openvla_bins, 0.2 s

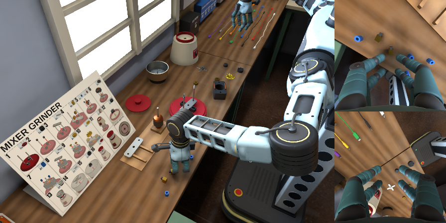R 384 -449 1321, 0 71 70, 44 63 -64, 36, tips 19 -26 131, 19 26 131, -19 26 131, -19 -26 131. L 40 190 888, 0 71 70, -12 -70 70, 21, tips 18 19 131, 19 -19 131, -19 -19 131, -19 18 131. Base. Camera 815, 0 -71 -70

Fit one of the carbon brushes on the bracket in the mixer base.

128 128 128 128 128 128 82 128 128 128 128 128 128 128 128 128 128 128 128 128 133 134 127 129 128 49 128 128 128 128 128 128 128 128 128 128 128 128 128 128 128
